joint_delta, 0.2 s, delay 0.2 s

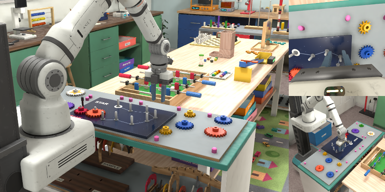R joints 10 45 96 0 39 -11, 622 -96 96, 0 0 -100, 2 -100 0, 33. Torso joints 535. Base. Camera -703 -770 637, 82 46 -34, 49 -87 0

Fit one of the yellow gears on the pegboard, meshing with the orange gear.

R568588326503581438500 B500500500
